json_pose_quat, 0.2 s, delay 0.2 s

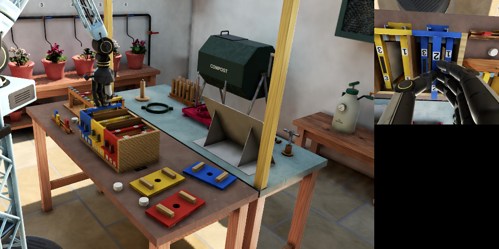R 566 -204 203, 0 0 -100, 61 80 0, 0, tips 0 -11 176, 30 8 178, 0 8 179, -30 8 178. Base. Camera -967 -970 832, 90 20 -40, 25 -97 7
{"arm": {"position": [0.566, -0.204, 0.203], "rotation": [0.001, -0.320, -0.947, 0.001], "gripper": 0.000, "thumb": [0.000, -0.011, 0.176], "index": [0.030, 0.008, 0.178], "middle": [0.000, 0.008, 0.179], "ring": [-0.030, 0.008, 0.178]}, "base": [0.000, 0.000, 0.000]}

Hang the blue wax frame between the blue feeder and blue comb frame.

{"arm": {"position": [0.566, -0.203, 0.197], "rotation": [-0.001, -0.319, -0.948, 0.000], "thumb": [0.000, 0.022, 0.155], "index": [0.030, -0.009, 0.169], "middle": [0.000, -0.012, 0.169], "ring": [-0.030, -0.010, 0.169]}}
